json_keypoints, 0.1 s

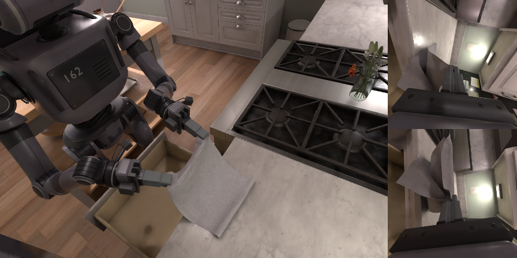R 570 -141 1039, 86 46 -22, 19 9 98, 2. L 573 30 1043, 97 -13 -21, 21 -1 98, 2. Camera 833 -293 1537, -45 50 -74, 83 55 -13
{"right": {"points": [467.2, -196.8, 1064.8, 568.3, -142.3, 1028.2, 572.5, -140.3, 1049.7]}, "left": {"points": [456.9, 46.1, 1068.0, 575.5, 30.3, 1053.8, 571.0, 30.5, 1032.4]}}

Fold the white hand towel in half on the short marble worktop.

{"right": {"points": [469.4, -196.5, 1070.4, 570.4, -142.2, 1033.8, 574.5, -140.2, 1053.5]}, "left": {"points": [459.3, 46.5, 1073.1, 577.7, 30.8, 1057.5, 573.4, 31.0, 1037.6]}}
